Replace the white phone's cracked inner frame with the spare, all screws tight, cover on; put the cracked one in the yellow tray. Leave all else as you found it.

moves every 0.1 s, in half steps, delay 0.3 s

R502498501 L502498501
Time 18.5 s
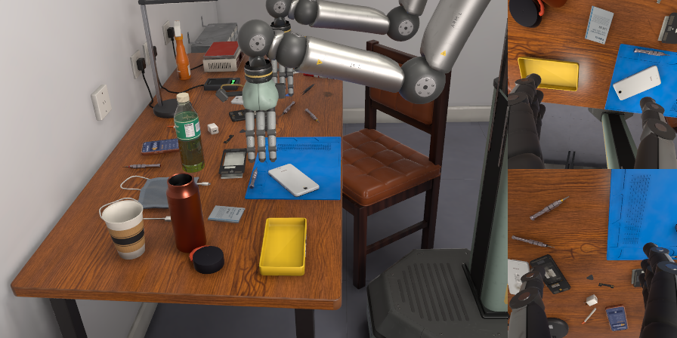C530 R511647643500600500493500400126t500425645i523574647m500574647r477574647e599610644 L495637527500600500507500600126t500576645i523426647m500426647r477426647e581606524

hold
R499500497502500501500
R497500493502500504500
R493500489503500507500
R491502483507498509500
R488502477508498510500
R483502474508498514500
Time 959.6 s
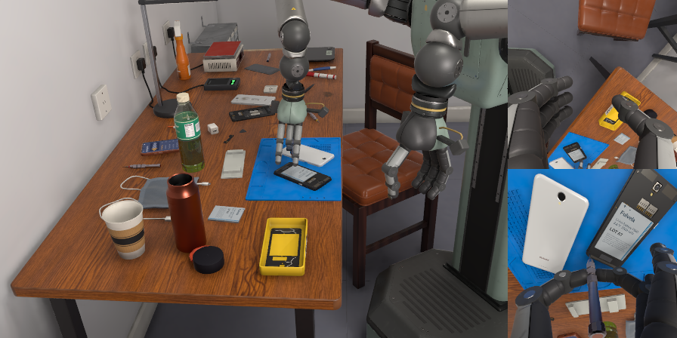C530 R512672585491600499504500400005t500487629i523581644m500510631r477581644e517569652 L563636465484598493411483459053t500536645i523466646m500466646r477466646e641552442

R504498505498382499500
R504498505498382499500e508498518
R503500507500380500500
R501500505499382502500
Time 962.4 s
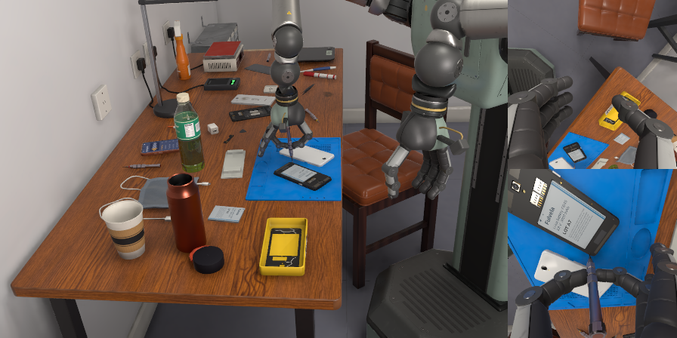C530 R511674587501600509402500519005t500487629i523581644m500510631r477581644e517563642 L563636465484598493411483459053t500536645i523466646m500466646r477466646e641552442

R503502507500620500500
R506502506500620500500e502522532
R506502506500620500500e504522533
R507502504500622500500e505524535
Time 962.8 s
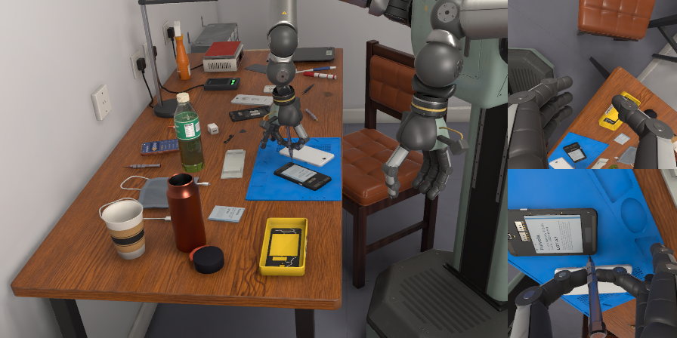C530 R512674587507600505440500580005t500487629i523581644m500510631r477581644e517567648 L563635465484598493411483459053t500536645i523466646m500466646r477466646e641552442

R505502503500620500500e505524531
R506502501500618500500
R506502501500620500500
R506502501501620498500e506516522
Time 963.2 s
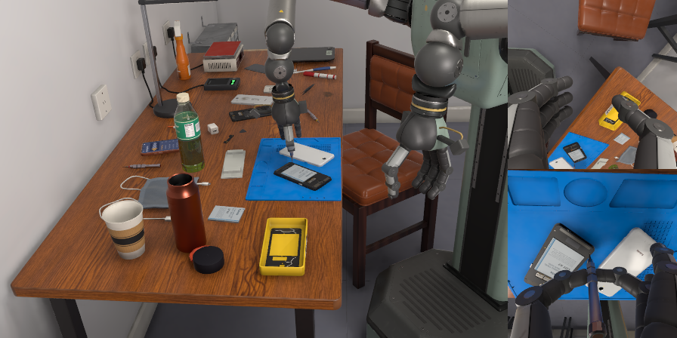C530 R513674587508600497524501597005t500487629i523581644m500510631r477581644e518572656 L563635465484598493411483459053t500536645i523466646m500466646r477466646e641552442

R505502499501622498500
R505502499500622500500t500521485
R505502499500620500500e500512504
R504502498501618498500
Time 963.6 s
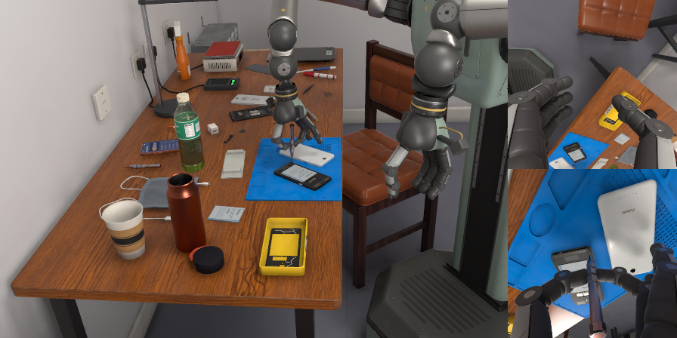C530 R513674587504600491591500542005t500487629i523581644m500510631r477581644e519575661 L563636465484598493411483459053t500536645i523466646m500466646r477466646e641552442

R502502497501618498500
R502502497501622498500e491504480
R501502498501620498500
R501502498500620500500
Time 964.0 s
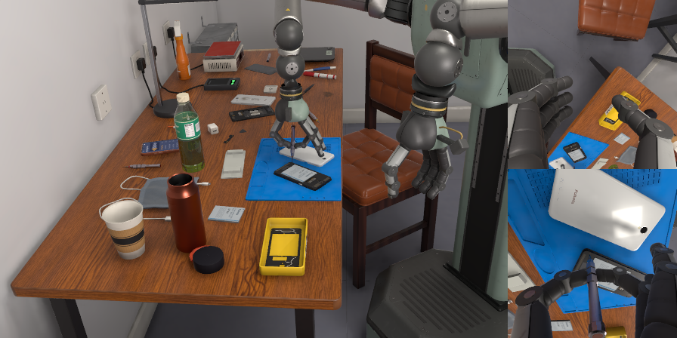C530 R513674586496600491590500456005t500487629i523581644m500510631r477581644e519578661 L563635465484598493411483459053t500536645i523466646m500466646r477466646e641552442

R498502499500620500500e489496463
R498502499501620498500e490480459
R497502501501620498500e491482460
R499502502500622500500e495476462
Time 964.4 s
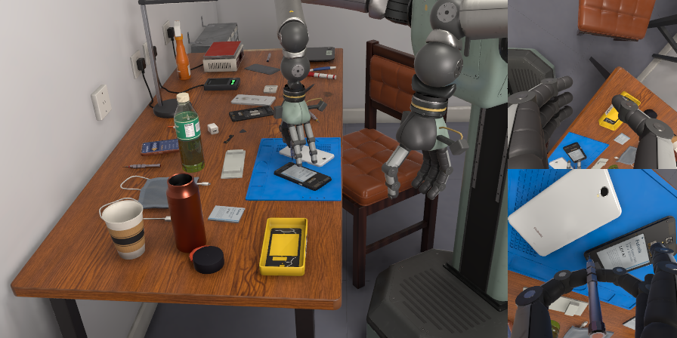C530 R512674585491600498511499401005t500487629i523581644m500510631r477581644e517577656 L563635465484598493411483459053t500536645i523466646m500466646r477466646e641552442

R498502503500622500500
R497502505500620500500e495500476
R497502505500612500500e496502484
R500502504500570500500
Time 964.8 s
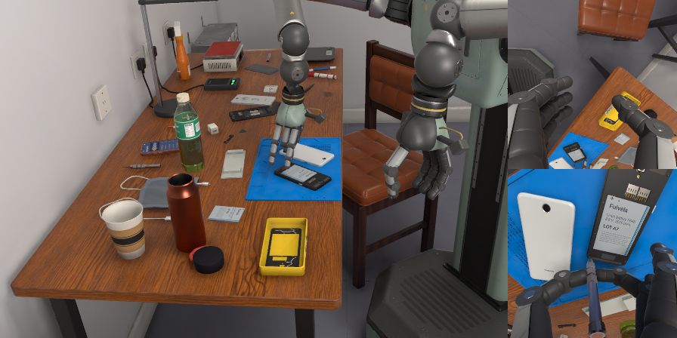C530 R512674585493600505438499421005t500487629i523581644m500510631r477581644e515573649 L563636465484598493411483459053t500536645i523466646m500466646r477466646e641552442

R502502504500526500500
hold
R502502501
hold
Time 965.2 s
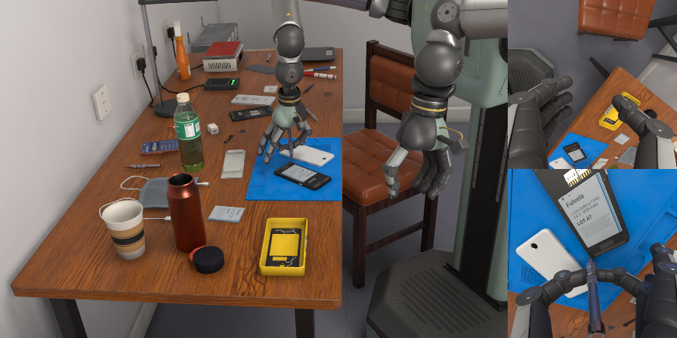C530 R511674586497600508407500464005t500487629i523581644m500510631r477581644e515573647 L563636465484598493411483459053t500536645i523466646m500466646r477466646e641552442

R501494503e501494494
R501486503500492500500e503488499
R502488501500452500500e504484498
R503494499500406500500
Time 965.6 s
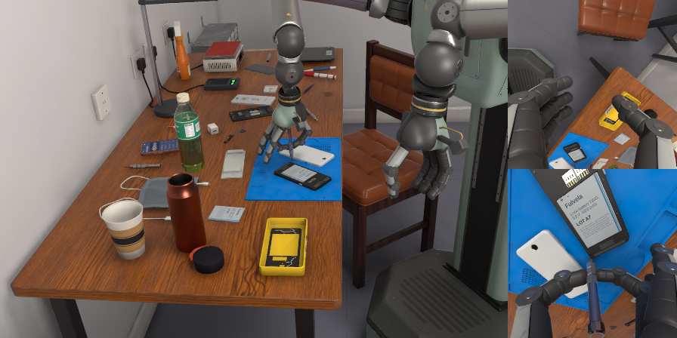C530 R511674586497600508407500464005t500487629i523581644m500510631r477581644e515573647 L563636465484598493411483459053t500536645i523466646m500466646r477466646e641552442

R504498498500386500500
R505498499500384500500e504496516
R504498500498382499500e508494518
R506498501498382499500
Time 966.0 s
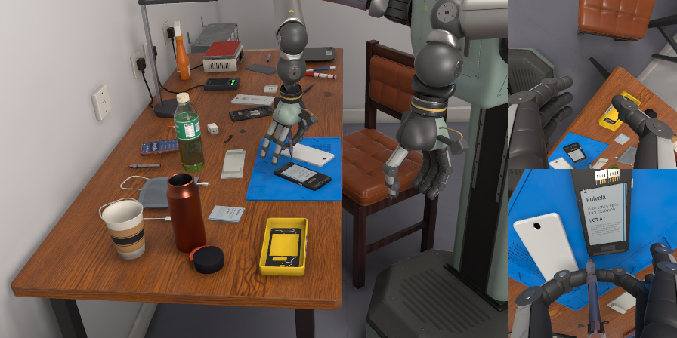C530 R511672586493600505441500419005t500487629i523581644m500510631r477581644e516570648 L563635465484598493411483459053t500536645i523466646m500466646r477466646e641552442

R506498501500382500500e507498523
R505500503499380502500e509494520
R503498502497380501500
R505498503498382499500
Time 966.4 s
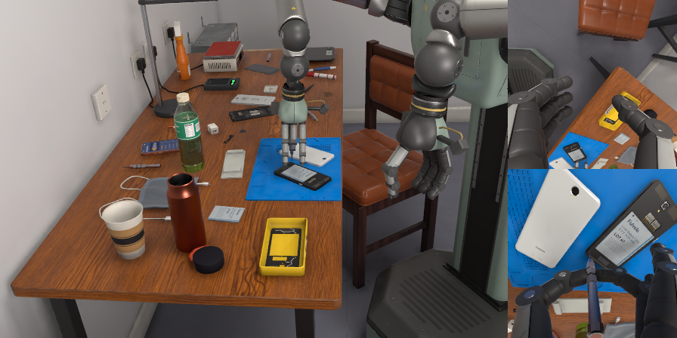C530 R512672585491600498526500403005t500487629i523581644m500510631r477581644e518569653 L563635465484598493411483459053t500536645i523466646m500466646r477466646e641552442

R504498505500380500500e506496513
R501498505499382502500
R501498505499380502500
R501500505500382500500e498508496
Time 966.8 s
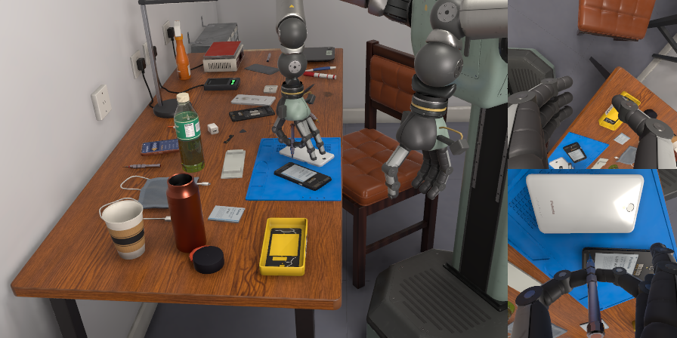C530 R513672586496600491591500459005t500487629i523581644m500510631r477581644e520568658 L563635465484598493411483459053t500536645i523466646m500466646r477466646e641552442

R501500503500380500500e493520496
R500498504500382500500
R500498504500382500500
R498498503499382502500
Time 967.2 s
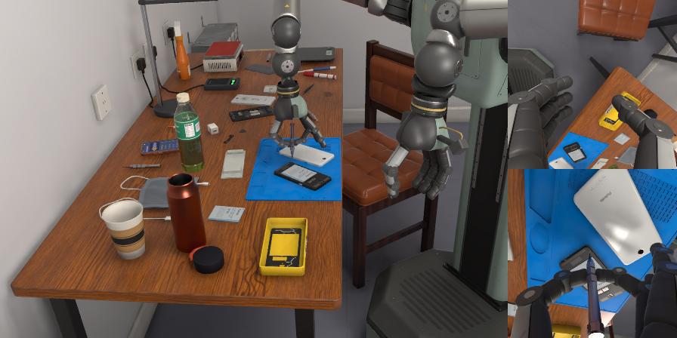C530 R513673587505600492583500556005t500487629i523581644m500510631r477581644e520570659 L563636465484598493411483458053t500536645i523466646m500466646r477466646e641552442

R497498501497380501500
R497498501500380500500e490498471
R497500501500382500500
R497500501500382500500
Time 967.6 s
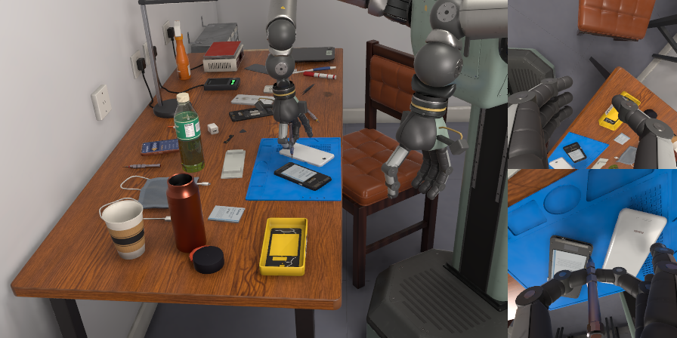C530 R513672587509600498520501598005t500487629i523581644m500510631r477581644e518568655 L563635465484598493411483459053t500536645i523466646m500466646r477466646e641552442

R498498499500380500500
R498498499499382502500e499476467
R498498499499382502500
R501498498500390500500
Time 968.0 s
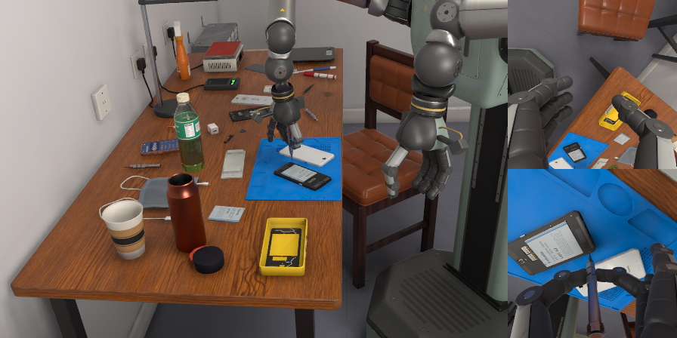C530 R512673587507600506436500577005t500487629i523581644m500510631r477581644e517566648 L563636465484598493411483459053t500536645i523466646m500466646r477466646e641552442

R503498499500432500500
R502498501500476500500
hold
hold
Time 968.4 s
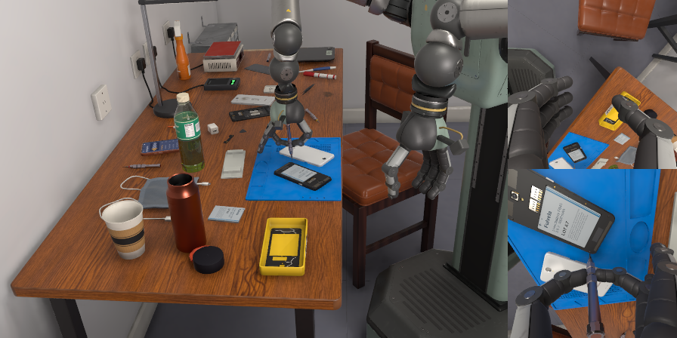C530 R511672587501600509401499514005t500487629i523581644m500510631r477581644e517562643 L563636465484598493411483459053t500536645i523466646m500466646r477466646e641552442

R502508501
R502516501
R502512501
R502502501498508499500
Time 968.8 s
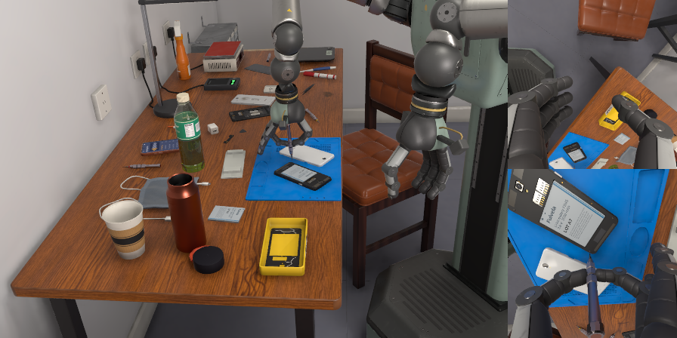C530 R511673587501600509401500513005t500487629i523581644m500510631r477581644e517563643 L563635465484598493411483459053t500536645i523466646m500466646r477466646e641552442

R501502503498546499500
R501502505500586500500e498514511
R503502507500606500500
R504502505500612500500
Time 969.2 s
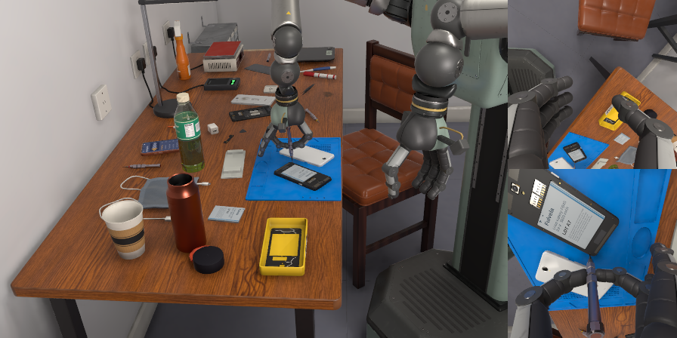C530 R511674587503600508406500535005t500487629i523581644m500510631r477581644e516564644 L563636465484598493411483459053t500536645i523466646m500466646r477466646e641552442

R504502505500612500500
R504502505500612500500e503520527
R505502503500610500500
R505502503500612500500
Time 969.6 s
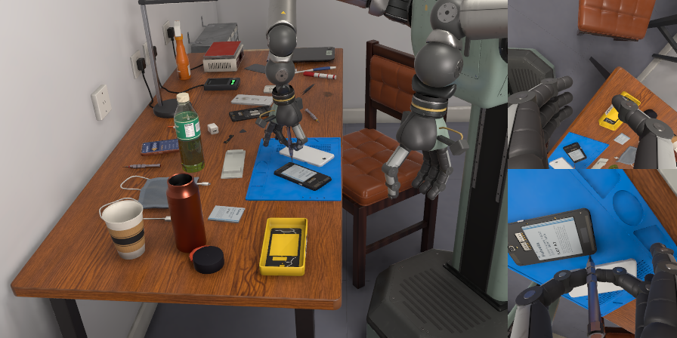C530 R512674587508600503461500592005t500487629i523581644m500510631r477581644e517569650 L563636465484598493411483459053t500536645i523466646m500466646r477466646e641552442

R506504501501612498500
R506504501501612498500e505518524
R506502501500612500500
R506504501500612500500
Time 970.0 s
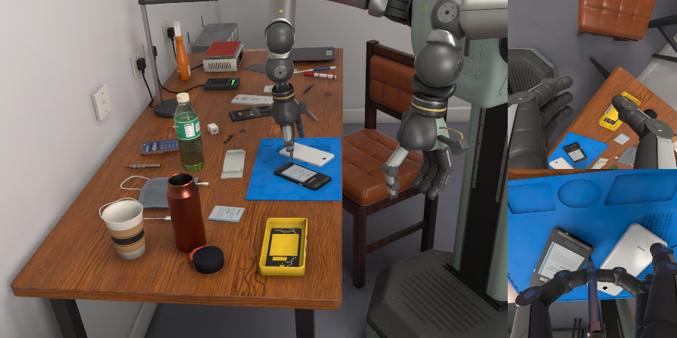C530 R513674587508600497533501595005t500487629i523581644m500510631r477581644e518573657 L563635465484598493411483459053t500536645i523466646m500466646r477466646e641552442

R507504500501612498500e503514511
R505502499501604498500
R503502499500568500500
hold
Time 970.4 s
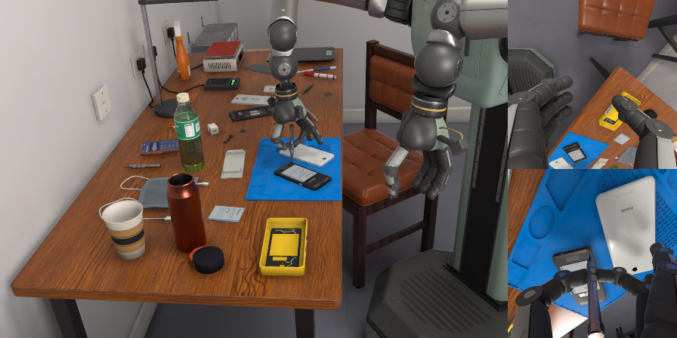C530 R513674587503600491591501541005t500487629i523581644m500510631r477581644e519576661 L563636465484598493411483459053t500536645i523466646m500466646r477466646e641552442

hold
hold
R503494499
R501486498
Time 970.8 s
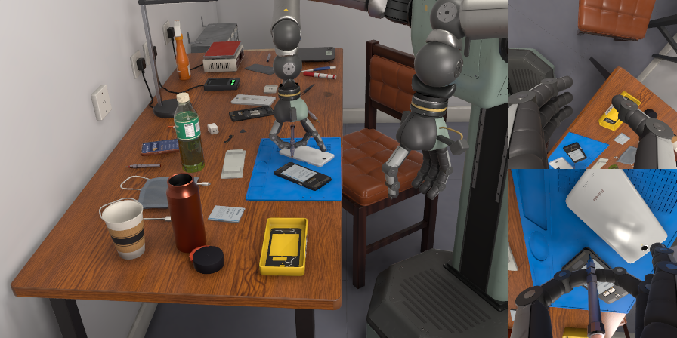C530 R513674587500600490599501512005t500487629i523581644m500510631r477581644e519577662 L563635465484598493411483459053t500536645i523466646m500466646r477466646e641552442

R501488498
Rt500522483
hold
hold
R502508501
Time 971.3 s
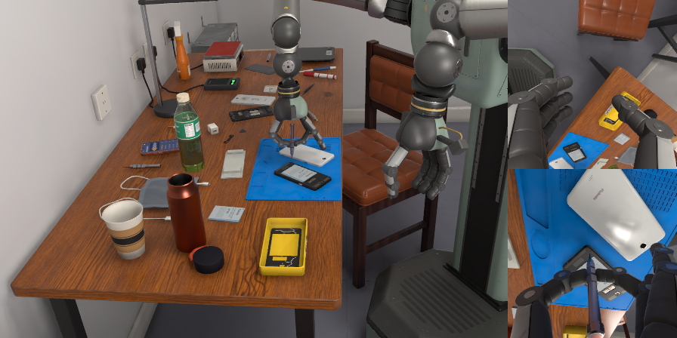C530 R513673586501600490599500512005t500487629i523581644m500510631r477581644e519576662 L563636465484598493411483459053t500536645i523466646m500466646r477466646e641552442

R501516503
hold
R502502501501508498500
R503504499501546498500
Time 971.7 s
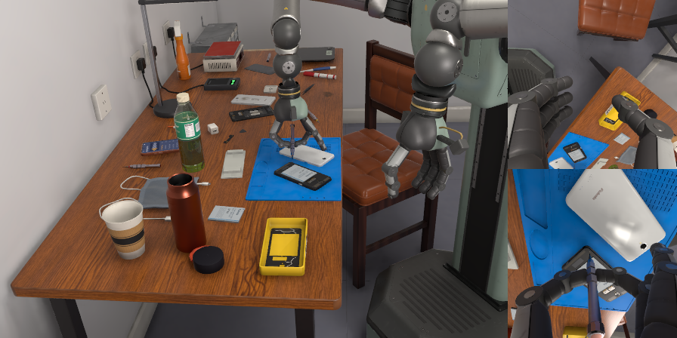C530 R513674586501600490599500512005t500487629i523581644m500510630r477581644e519577662 L563635465484598493411483459053t500536645i523466646m500466646r477466646e641552442

R503504499502588501500e496504495
R503502499502606501500
R501502498500610500500
R501504498500612500500e491502476
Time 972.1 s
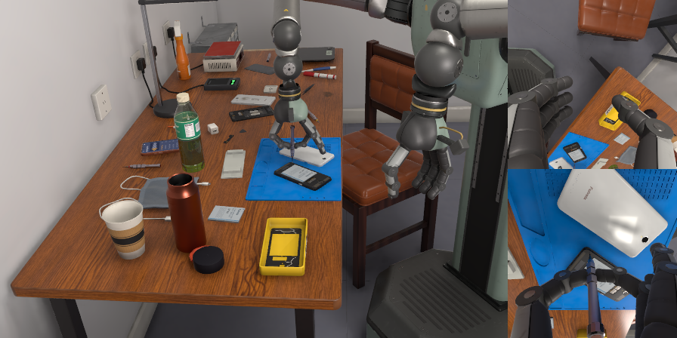C530 R513674586498600491598500479005t500487629i523581644m500510630r477581644e519577661 L563636465484598493411483458053t500536645i523466646m500466646r477466646e641552442

R499502497500610500500
R498502499501612498500
R498502499501612498500e490488466
R499504502500612500500e492480463
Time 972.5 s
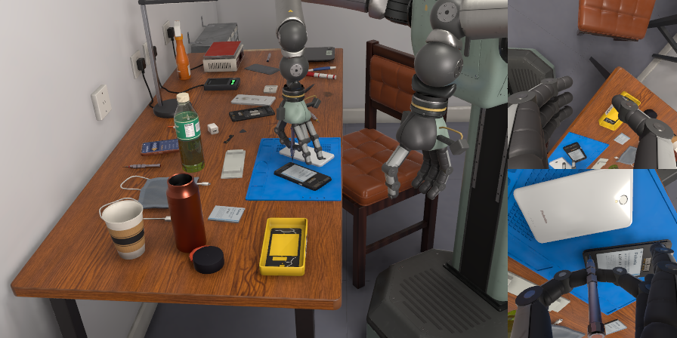C530 R513674585492600495551500414005t500487629i523581644m500510630r477581644e517578657 L563635465484598493411483459053t500536645i523466646m500466646r477466646e641552442

R497502501500612500500e494480464
R497502501500612500500e494482466
R498502503502612501500
R498502503502612501500e494502483
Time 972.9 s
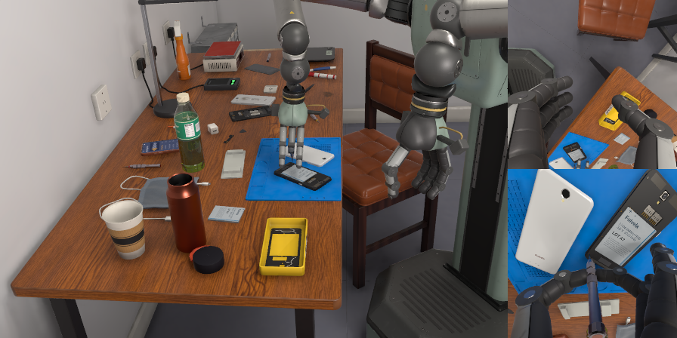C530 R512674585492600502472500404005t500487629i523581644m500510631r477581644e516574651 L563635465484598493411483459053t500536645i523466646m500466646r477466646e641552442

R498502503500606500500e499488483
R500502504500566500500
R501502503500524500500
hold
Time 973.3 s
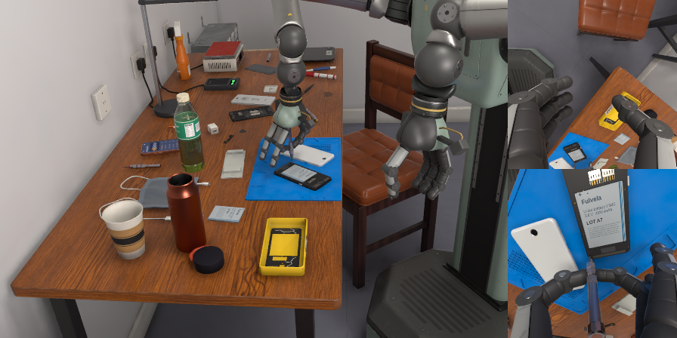C530 R511674585496600508411500454005t500487629i523581644m500510631r477581644e515572646 L563636465484598493411483459053t500536645i523466646m500466646r477466646e641552442

hold
R501494505
R501486505
R502486504
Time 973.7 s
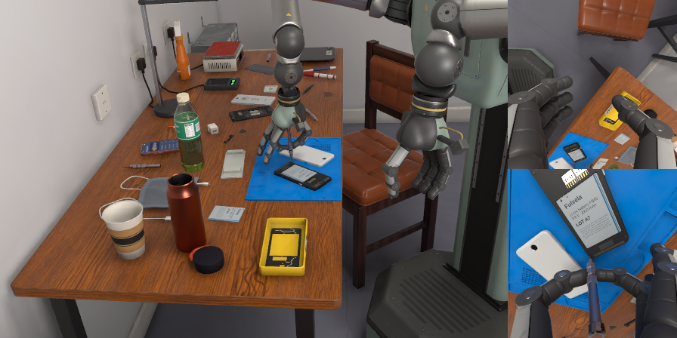C530 R511674586497600508407500464005t500487629i523581644m500510630r477581644e515572646 L563635465484598493411483459053t500536645i523466646m500466646r477466646e641552442

hold
hold
hold
hold
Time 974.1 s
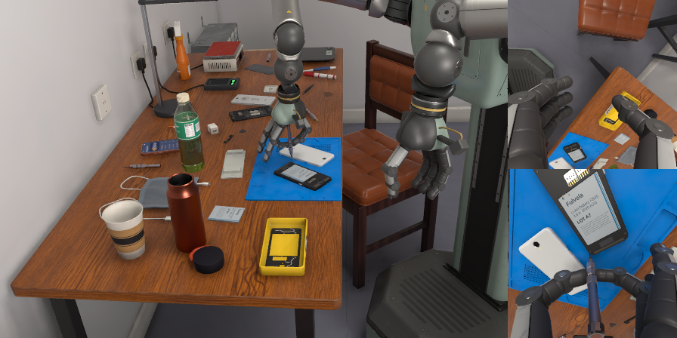C530 R511672586497600508407500464005t500487629i523581644m500510631r477581644e515571647 L563635465484598493411483459053t500536645i523466646m500466646r477466646e641552442

R502500501500492500500
R503500499500452500500e501490494
R504498498499408502500
R504496498499386502500
R504498500500382500500e505492515
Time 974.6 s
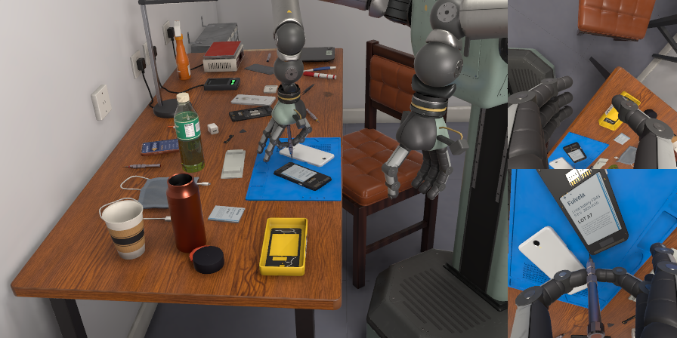C530 R511673586496600508413500450005t500487629i523581644m500510631r477581644e515570647 L563636465484598493411483459053t500536645i523466646m500466646r477466646e641552442

R504500500500382500500
R504500500498384499500e508494521
R505498503498382499500
R505498503500380500500
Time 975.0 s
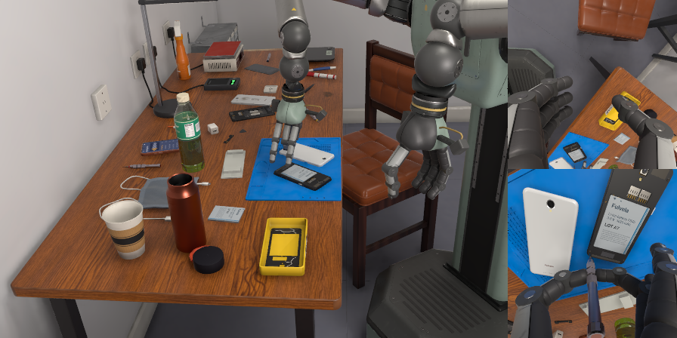C530 R512672585491600502482500402005t500487629i523581644m500510631r477581644e517568650 L563635465484598493411483459053t500536645i523466646m500466646r477466646e641552442

R503498502500380500500e508496521
R503498502500382500500
R504498505500382500500e507494516
R502498504497380501500
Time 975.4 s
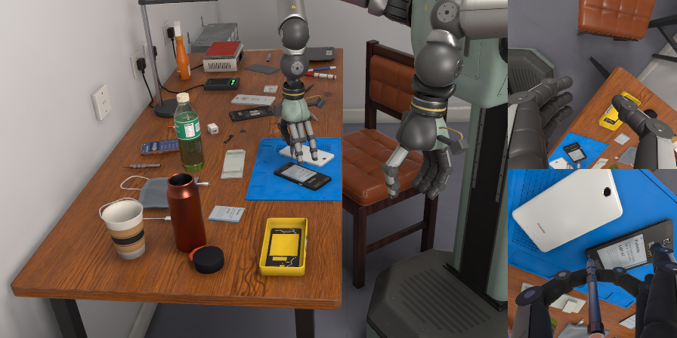C530 R513672586494600493573500432005t500487629i523581644m500510631r477581644e519567656 L563636465484598493411483458053t500536645i523466646m500466646r477466646e641552442

R502500504497382501500
R501500505500382500500e495522504
R500498504500382500500
R500498504500382500500
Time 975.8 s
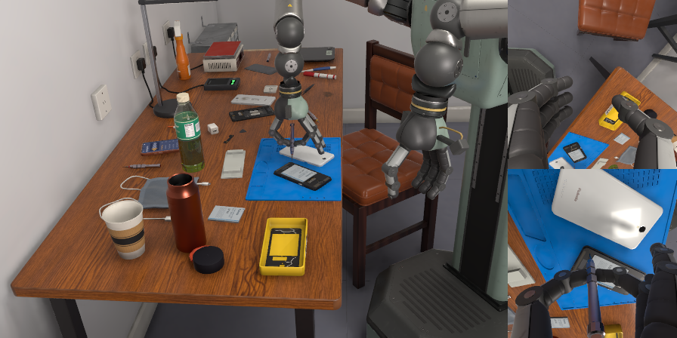C530 R513672586500600490600500503005t500487629i523581644m500510631r477581644e520567659 L563635465484598493411483459053t500536645i523466646m500466646r477466646e641552442

R500498504499382502500e492504482
R499498502499382502500
R498500503500382500500
R497498501500380500500
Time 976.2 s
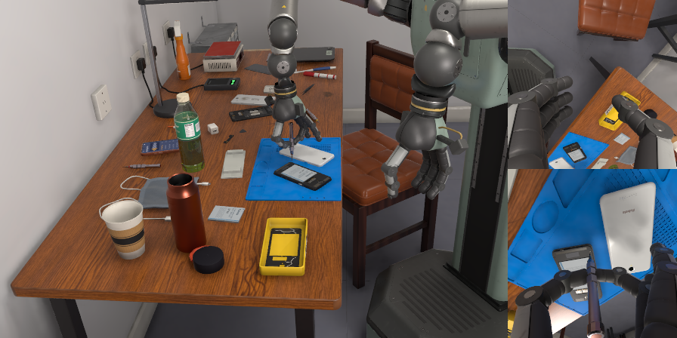C530 R513672587507600494561500580005t500487629i523581644m500510631r477581644e519569657 L563636465484598493411483459053t500536645i523466646m500466646r477466646e641552442

R497498501500380500500
R497498501500380500500
R498498499498380499500e494496471
R500498500498382499500
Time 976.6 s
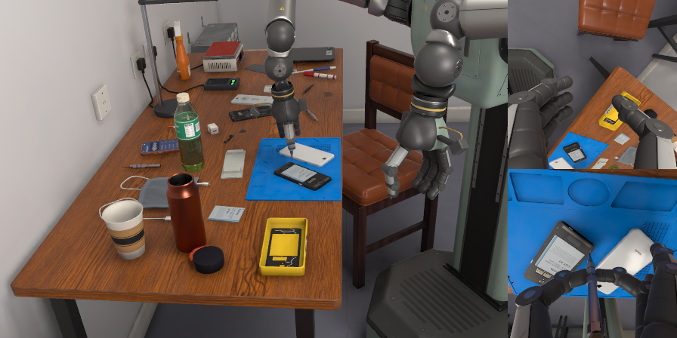C530 R512672587509600503465500594005t500487629i523581644m500510631r477581644e517567650 L563636465484598493411483459053t500536645i523466646m500466646r477466646e641552442

R500500500499382502500
R499498497499390502500
R501498498500430500500
hold
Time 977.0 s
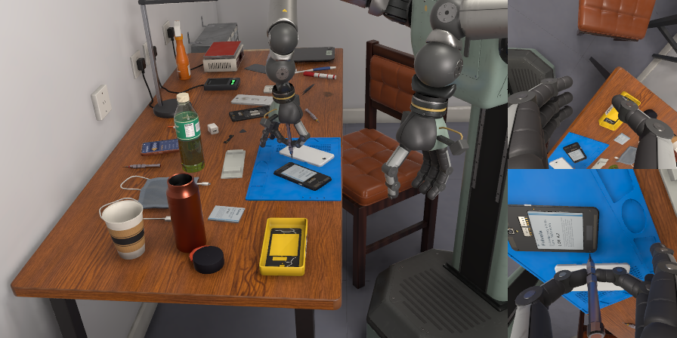C530 R511672587503600508406500533005t500487629i523581644m500510631r477581644e517565645 L563635465484598493411483459053t500536645i523466646m500466646r477466646e641552442

hold
R502500501500500500500
hold
R502500501
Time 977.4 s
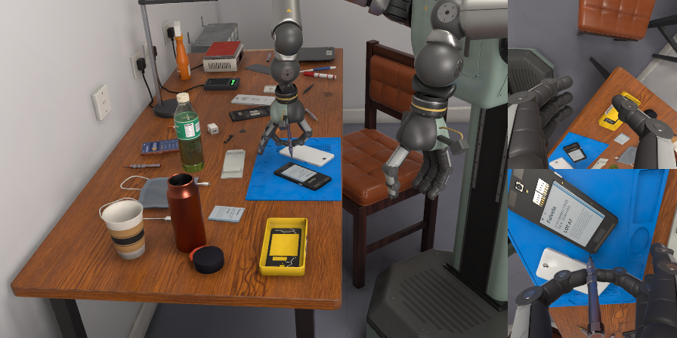C530 R511672587501600509401500513005t500487629i523581644m500510631r477581644e517563644 L563636465484598493411483459053t500536645i523466646m500466646r477466646e641552442

R502506501m500467469
R502514501
R502512501
R502504501500508500500
R502502504500546500500
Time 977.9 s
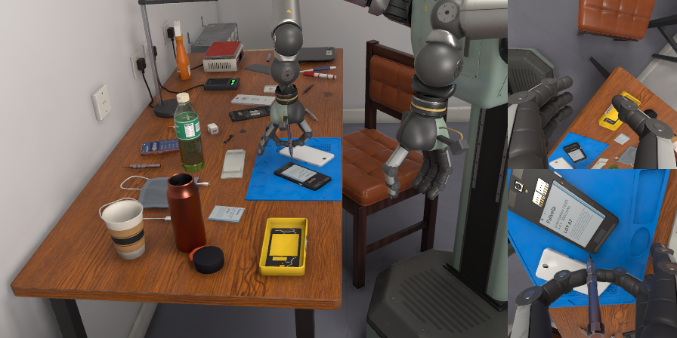C530 R511674586501600509401500513005t500487629i523581644m500510631r477581644e516564643 L563636465484598493411483459053t500536645i523466646m500466646r477466646e641552442

R501502505500586500500
R501504505500606500500
R503502507500610500500e499522525
R506502506500612500500
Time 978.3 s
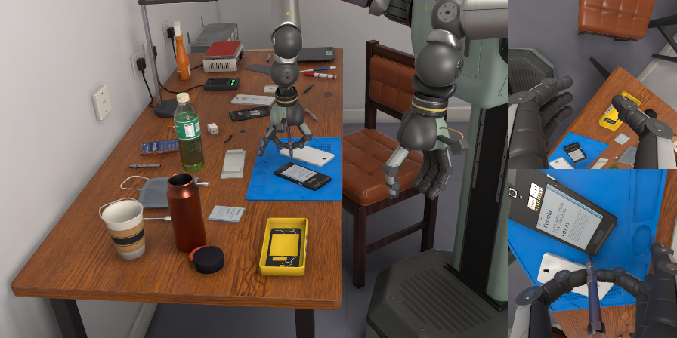C530 R511674587503600509406500535005t500487629i523581644m500510631r477581644e516566645 L563636464484598493411483458053t500536645i523466646m500466646r477466646e641552442

R506504506500612500500
R506504506500612500500e505520531
R505502503500612500500
R506502501500610500500
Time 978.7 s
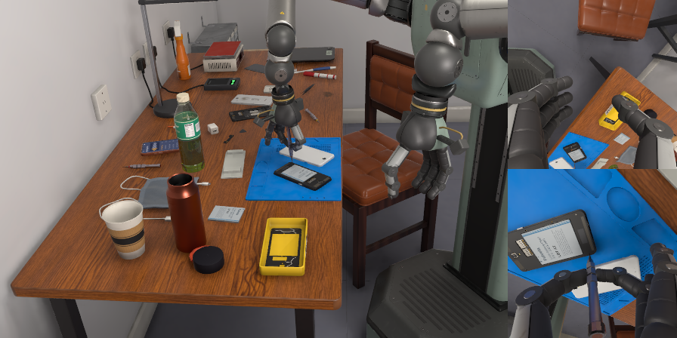C530 R512674587508600503462500592005t500487629i523581644m500510631r477581644e517571652 L563636465484598493411483459053t500536645i523466646m500466646r477466646e641552442

R506504501501612498500
R506504501501612498500e506516522
R506504501500612500500
R507502500500612500500
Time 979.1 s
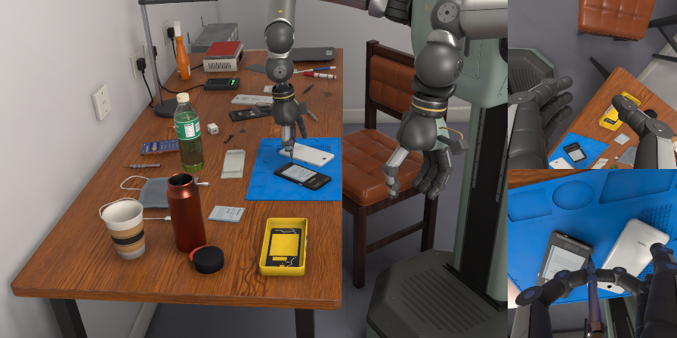C530 R513674587508600496542501591005t500487629i523581644m500510631r477581644e518575658 L563636465484598493411483459053t500536645i523466646m500466646r477466646e641552442

R505502499501604498500
R504504500501566498500
hold
R503502502500504500500
